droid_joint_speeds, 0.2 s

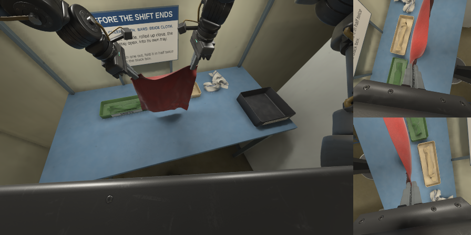R joints 116 18 -104 88 -71 24 63, 585 -97 357, 10 21 -97, 97 18 14, 2. L joints 129 34 -120 117 -46 11 96, 534 148 357, 28 -35 -89, -95 -20 -23, 2. Torso joints 838. Base. Head -3 57. Camera 121 -2 670, 54 -3 -84, -5 -100 0

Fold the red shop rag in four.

[0.18, 0.12, -0.18, 0.53, 0.11, 0.30, 0.43, 1.00, 0.10, -0.07, 0.01, 0.27, -0.02, 0.32, 0.37, 1.00, -0.003, 0.000, 0.000, 0.00, 0.00, 0.00]
